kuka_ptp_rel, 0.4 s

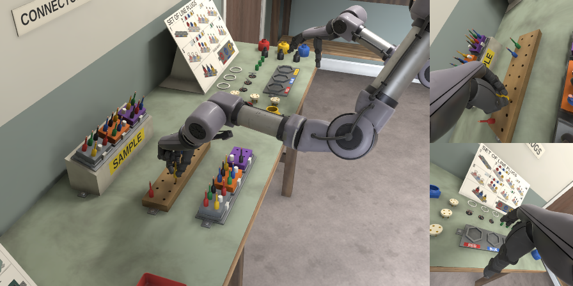R joints 0 -10 110 -11 -60 2, 514 -232 142, 23 0 -97, 97 -10 23, 96, tips 15 -12 123, 26 105 124, 5 106 125, -16 106 122, -40 102 103. L joints 11 28 80 37 -55 -35, 540 472 63, 8 19 -98, -92 39 0, 3, tips 15 -38 124, 21 -55 125, 5 -56 125, -11 -40 60, -27 -38 55. Torso joints 547. Base. Camera -78 1185 786, 47 -68 -56, -82 -57 0

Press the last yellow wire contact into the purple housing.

R: PTP_REL {A1 0.05, A2 -0.12, A3 -0.07, A4 -0.08, A5 0.04, A6 -0.02}
L: PTP_REL {A1 -3.88, A2 -8.40, A3 11.93, A4 -10.75, A5 -7.34, A6 4.52}
L: GRIP(0.0)
L: SET_thumb({thumb_x 0.2, thumb_y -2.4, thumb_z -1.6})
L: SET_index({index_x 0.0, index_y 1.1, index_z -0.8})
L: SET_middle({middle_x 0.0, middle_y 1.4, middle_z -0.8})
L: SET_ring({ring_x 0.0, ring_y -0.5, ring_z -1.3})
L: SET_little({little_x -0.1, little_y -1.1, little_z -2.4})
